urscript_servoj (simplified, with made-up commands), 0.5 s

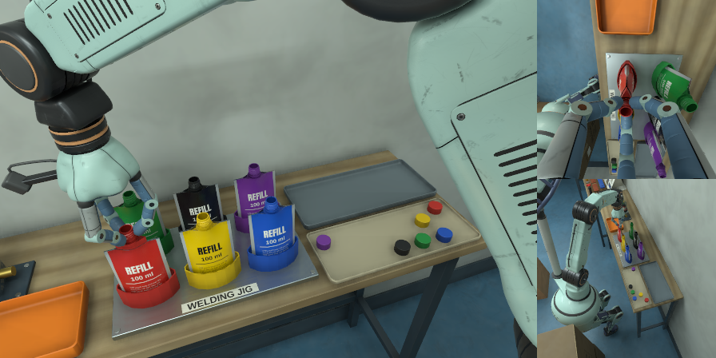R joints -27 18 86 -6 67 79, 450 227 167, -1 -1 -100, 65 -76 0, 14, tips 0 -14 145, 11 7 145, -15 9 146. Torso joints 166. Camera 33 278 523, 63 -48 -61, -63 -78 -4
servoj([-0.4795, 0.3153, 1.4984, -0.0996, 1.1698, 1.3801])
rq_move(230)
set_thumb([0.000, -0.014, 0.145])
set_index([0.011, 0.007, 0.145])
set_middle([-0.015, 0.009, 0.146])
set_torso([0.166])

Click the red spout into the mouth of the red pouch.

servoj([-0.4708, 0.3543, 1.5444, -0.1018, 1.0850, 1.3807])
rq_move(214)
set_thumb([-0.001, 0.012, 0.128])
set_index([-0.022, -0.012, 0.116])
set_middle([0.019, -0.011, 0.118])
